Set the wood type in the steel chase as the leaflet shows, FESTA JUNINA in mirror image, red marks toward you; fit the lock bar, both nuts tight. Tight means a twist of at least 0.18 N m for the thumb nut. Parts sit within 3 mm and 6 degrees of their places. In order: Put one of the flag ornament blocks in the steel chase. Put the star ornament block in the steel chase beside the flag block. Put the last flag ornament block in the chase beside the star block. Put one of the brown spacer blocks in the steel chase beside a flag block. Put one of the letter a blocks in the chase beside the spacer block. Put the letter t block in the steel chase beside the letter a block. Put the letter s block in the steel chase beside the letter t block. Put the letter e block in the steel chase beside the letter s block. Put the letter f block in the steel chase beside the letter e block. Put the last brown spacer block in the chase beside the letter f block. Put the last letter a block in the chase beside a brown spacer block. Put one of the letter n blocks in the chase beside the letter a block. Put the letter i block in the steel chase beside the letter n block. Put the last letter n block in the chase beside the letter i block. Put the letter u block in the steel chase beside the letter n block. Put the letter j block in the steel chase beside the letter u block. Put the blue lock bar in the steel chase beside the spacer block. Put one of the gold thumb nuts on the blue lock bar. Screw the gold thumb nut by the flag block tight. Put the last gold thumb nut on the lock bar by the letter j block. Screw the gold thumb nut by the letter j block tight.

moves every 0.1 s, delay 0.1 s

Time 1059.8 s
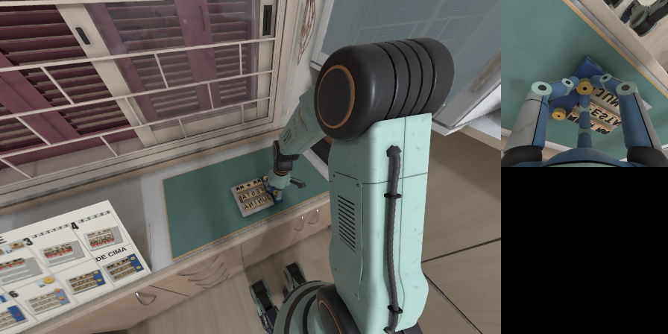C549 R527656348500600500409500458021t500482646i517509646m484510646e535523298

R500500501499558500500
R500500501500560500500
R500500500500559500500i488495495m508492496
R500500500500558500500
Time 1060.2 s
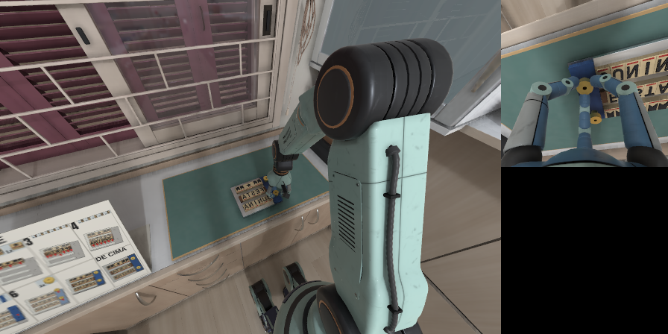C549 R527656348500600500411500545021t500482646i517508646m484510646e535523298

R500500501500560500500
R500500501500560500500
R500500500500559500500
R500500500500559500500
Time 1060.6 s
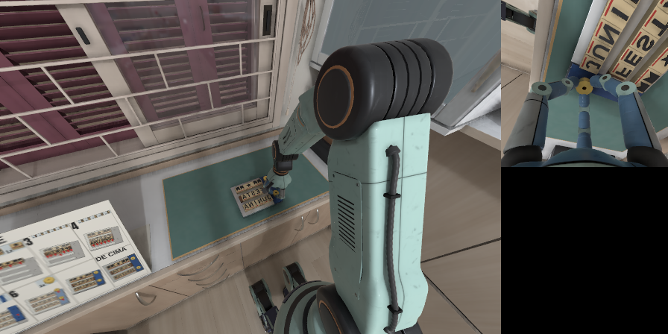C549 R527656348500600500479500598021t500482647i517508646m483509646e535523299

R500500501500560500500
R501500501500559500500
R501500500500559500500
R500500500500559500500i490495495m509493495
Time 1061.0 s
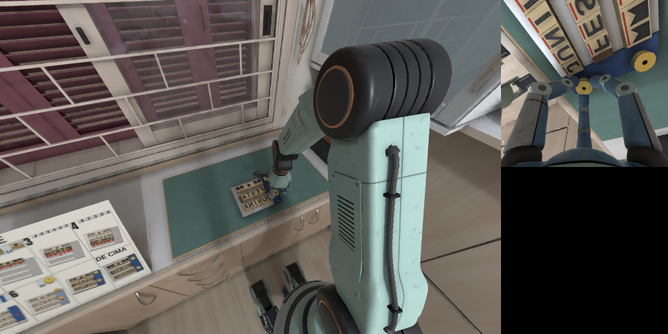C549 R527656348500600499563500578021t500482647i516508646m483508646e535523299

R500500500500559500500
R500500500500559500500
R500500500500559500500
R500500500500558500500
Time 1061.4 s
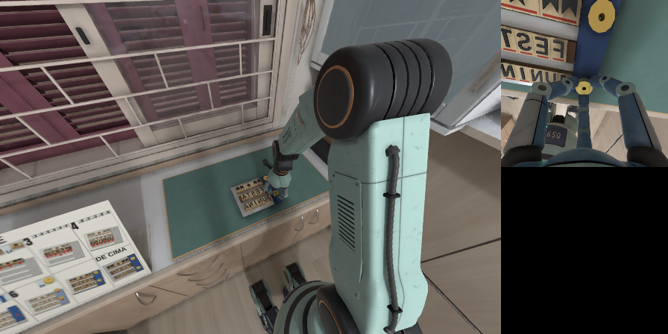C549 R527656348500600499600500499021t500482647i516509646m483509646e535523299

R500500500500560500500
R500500500500559500500t500509496i491494496
R500500500500554500500
R500500500500534499500
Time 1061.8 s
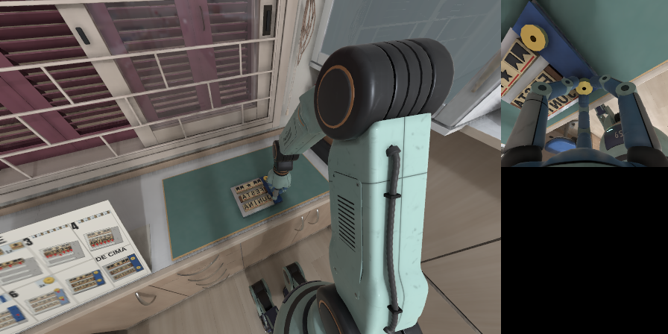C549 R527656348499600500562500422021t500482647i516509646m483509646e535523298

R500500501500512499500
Rt500508496i492495496m507493496
Rt500506497i494496497m506494497
R500500500t500505498i495496498m505495498
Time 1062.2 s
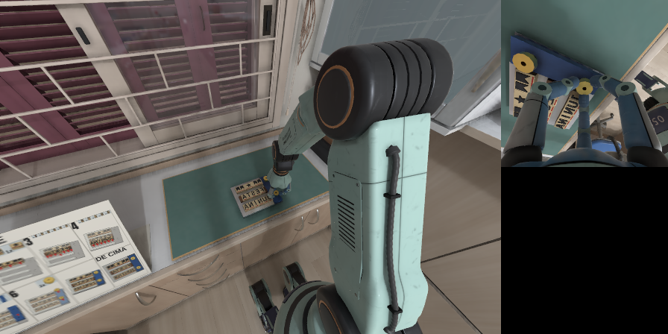C549 R527656348500600500536500407021t500482646i517509647m482509646e535523299

R500499500t500502499i498499499m502498499
R500498500500496500500t500499500i501500500m499501500
R500498500500475500500t500497500i503502500m498502500
R500499500500453500500t500495500i504502500m496502500
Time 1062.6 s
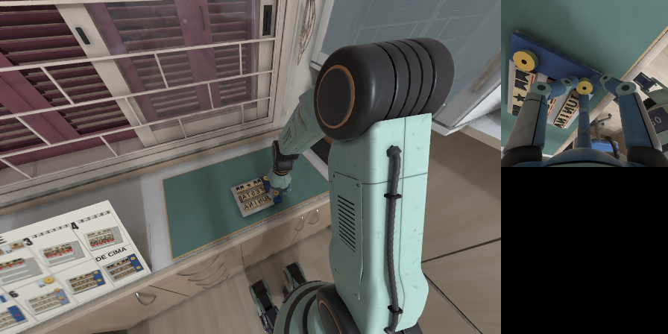C549 R527656348500600500543500410024t500481647i518509647m481510647e535523298

R500500500500444500500t500494500i505503500m495503500
R500500500500442500500m497502500
R500500500500442500500i502502500
R500500500500442500500
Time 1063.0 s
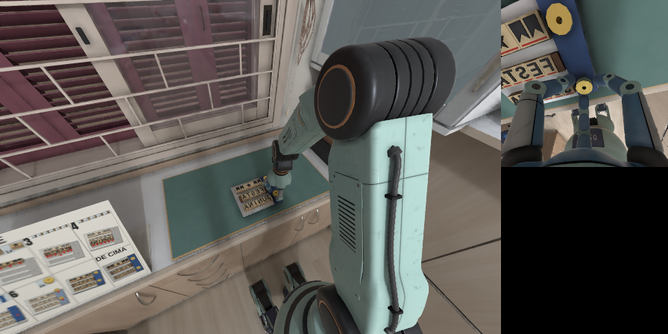C549 R527656348500600500596500473035t500475647i522512647m477512647e535522298

R500500500500441500500
R500500500500441500500
R500500500500441500500
R500500500500441500500
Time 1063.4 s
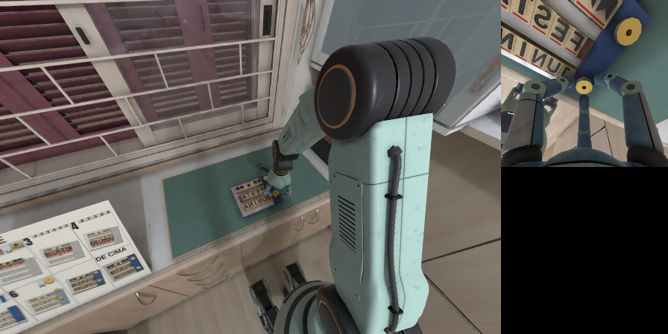C549 R527656348500600500582500557036t500474647i523513647m477512647e535522298

R500500500500441500500
R500500500500440500500
R500500500500440500500
R500500500500441500500
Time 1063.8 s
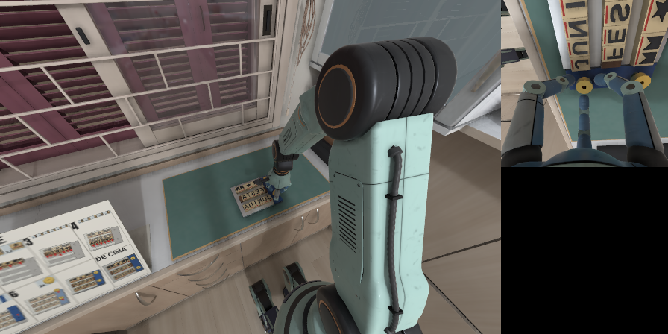C549 R527656348500600500506500600036t500474647i523513647m477512647e535522298

R500500500500442500500
R500500501500442500500
R500500501500440500500
R500500500500440499500
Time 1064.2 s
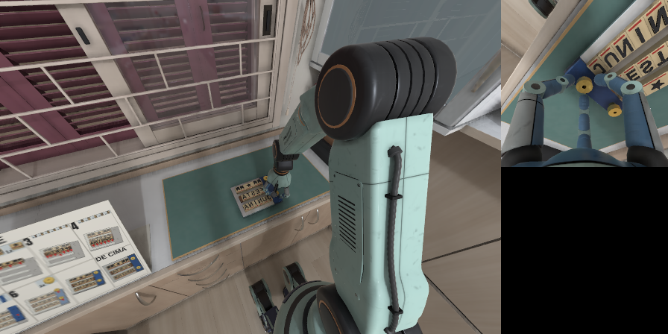C549 R527656349499600500426500568036t500474647i523513647m477512647e535522298

R500500499500441499500
R500500499500442500500
R500500500500441500500
R500500500500441500500
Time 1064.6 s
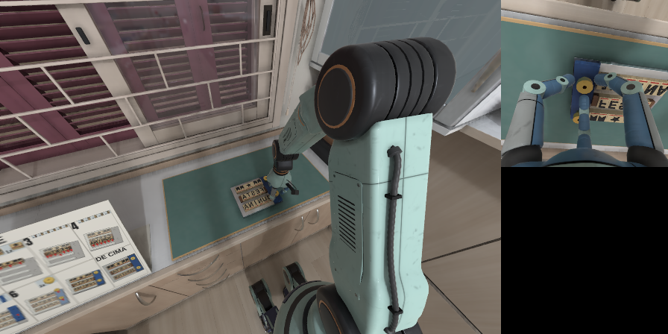C549 R527656348500600500401500484036t500474647i523513647m477512647e535522298

R500500500500441500500
R500500500500441500500
R500501500500441500500
R500502500500446500500
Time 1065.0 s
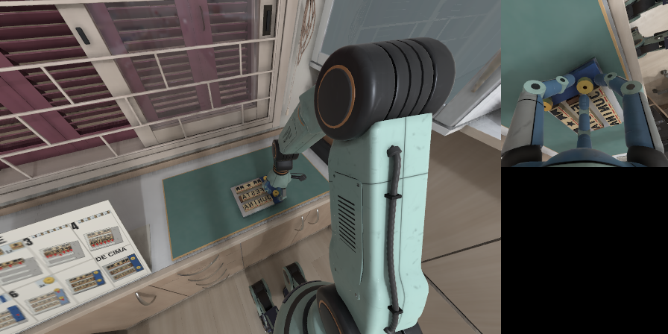C549 R527656348500600499450500413036t500474647i523513647m477512647e535523298

R500502500500465500500
hold
hold
hold
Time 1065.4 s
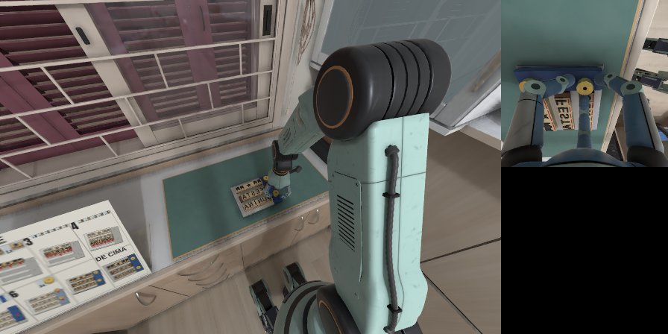C549 R527656348500600499490499401036t500474647i523513647m477512647e535523299

Rt500511500i490494500m510495500
Rt500503499i495497498m505498498
Rt500503500i496498500m504498500
Rt500501500i498499499m503499500
Rt500505499i494497498m505497498
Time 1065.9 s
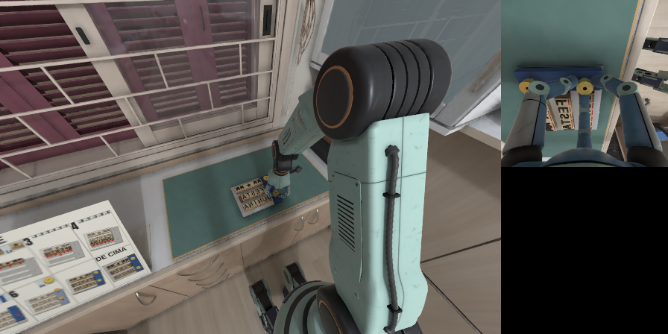C549 R527656348500600499489499401024t500480647i518510647m483510647e535523299

Rt500508498i490494496m509495496
Rt500509496i487493494m512493494
hold
R500499500500513500500t500507497i490495495m509495495
R500499500500537500500t500505498i492496496m508496496
R500500500500553500500
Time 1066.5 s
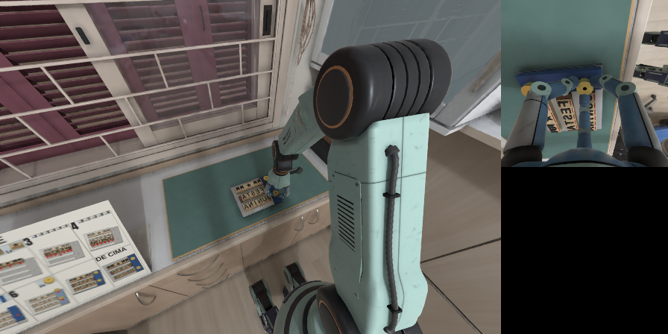C549 R527656348500600499482499402021t500482646i516509646m484509646e535523299

R500500500500558500500i491496496m508495496
R500499500500559500500t500506497i489496495m508494496
R500499500500560500500t500507497i488496495m509493495
R500500500500559500500t500508497i487495494m510493495
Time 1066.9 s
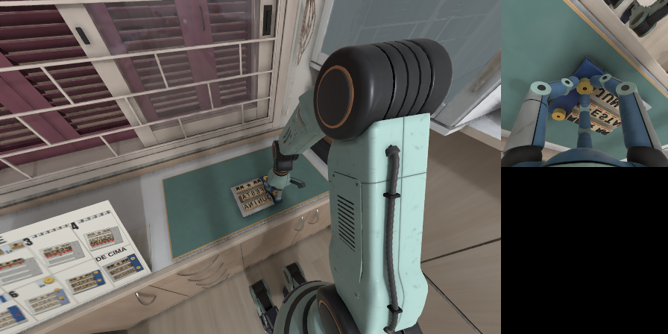C549 R527657348500600500415500448021t500482646i517508646m484510646e535523299

R500499501500559500500
R500499501500559500500
R500500501500559500500
R500499501500558500500
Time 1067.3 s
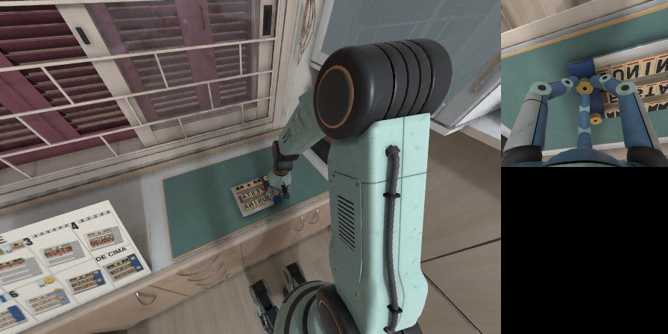C549 R527657348500600500411500545021t500482646i517508646m484509646e535523299

R500499501500558500500
R500500501500559500500
R500499501500560500500t500508496i487497494
R500499501500558500500
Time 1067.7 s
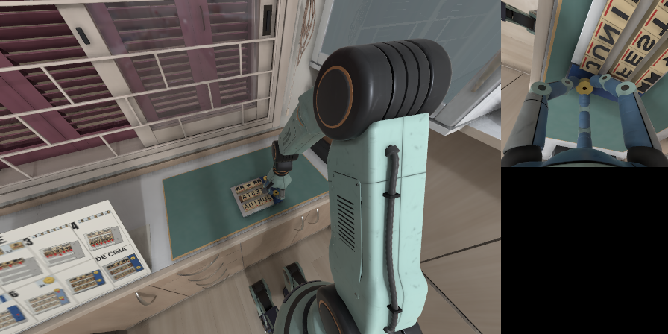C549 R527657348500600499479501598021t500482646i517508646m484509646e535523299

R500499501500558500500
R500499501500559500500
R501499500500559500500
R501499500500560500500
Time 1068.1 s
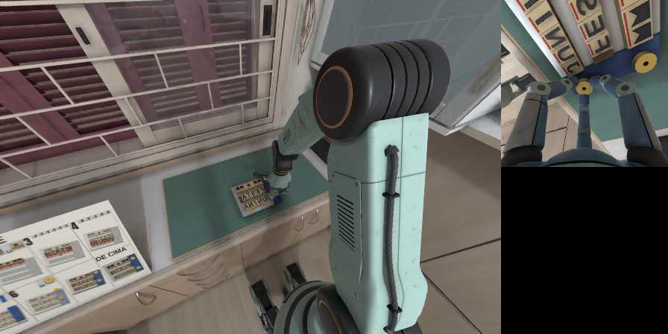C549 R527657348500600499562501578021t500481646i516509646m484509646e535523299

R500499500500559500500
R500499500500559500500
R500499500500560500500
R501499500500559500500
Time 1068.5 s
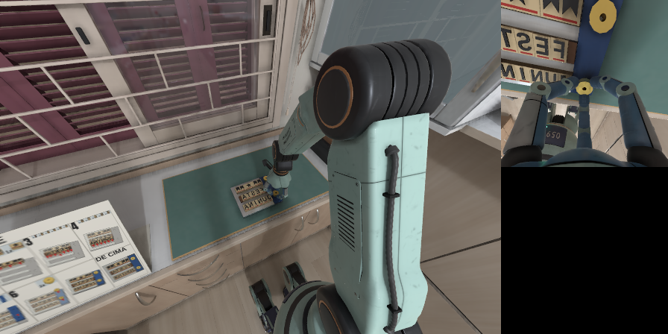C549 R527657348500600499600500501021t500482646i516509646m484509646e535523299

R501499500500560500500
R500499500500559499500
R500499500500560499500
R500499500500546500500
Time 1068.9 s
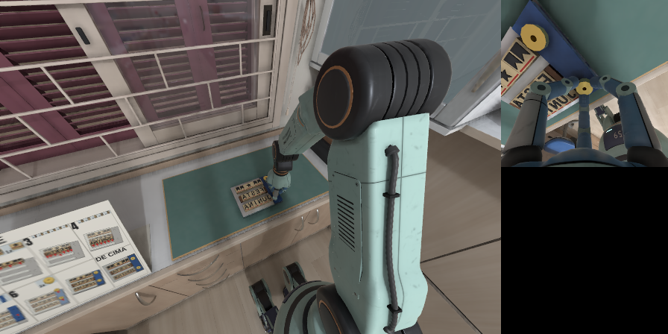C549 R527657348500600500571500430021t500482646i516509646m483509646e535523299

R500499500500523500500
hold
hold
hold
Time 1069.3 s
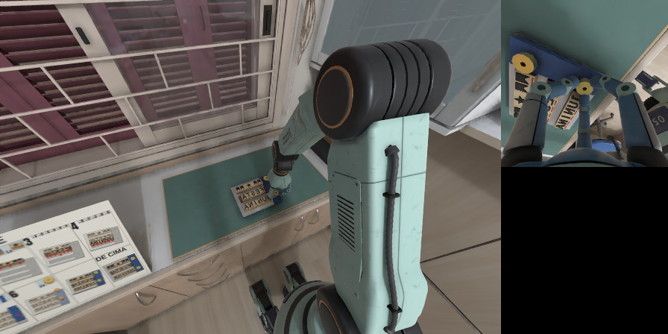C549 R527657348500600500536500407021t500482646i516509646m484509646e535523299

hold
hold
R500498500
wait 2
R499497499t500506497i491497496m509496496
R499496499500496500500t500502499i497499499m503499499
R500496500500476500500t500499500i501500500m499500500
R500497500500454500500t500497500i502501500m497501500
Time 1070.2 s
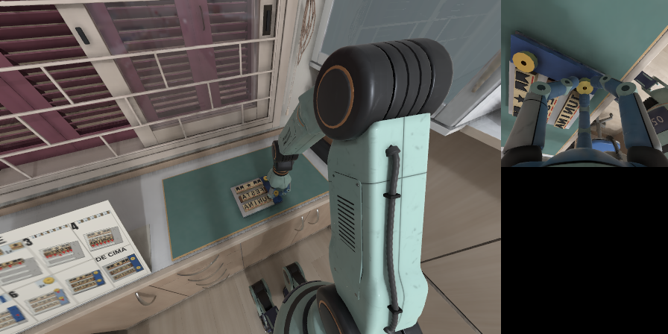C549 R527656348500600500537500407021t500481646i516510646m484509647e535523298

R500499499500445500500t500495500i504502500m496503500
R500500500500442500500t500495500i505503499m495504499
R500500500500442500500i505502500m497503500
R500500500500442500500t500498500i503501500
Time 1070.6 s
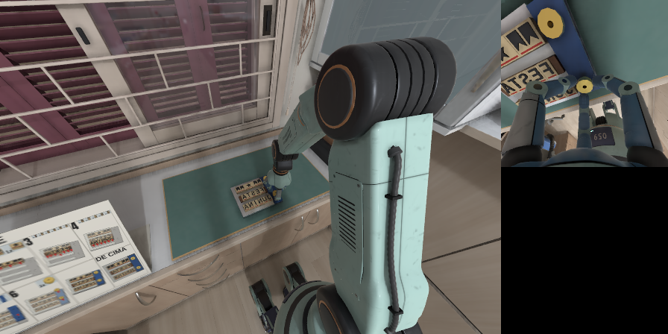C549 R526656348500600500592500461031t500477646i520512646m479511647e535522298

R500500500500442500500
R500500500500442500500
R500500500500443501500
R500500500500442501500
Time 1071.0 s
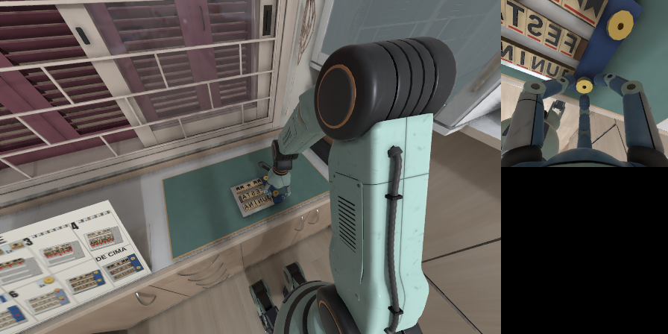C549 R526656348500600500589500545035t500475646i522513646m478513647e535522298

R501500500500442500500
R500500500500442500500
R500500500500442500500
R500500500500443500500
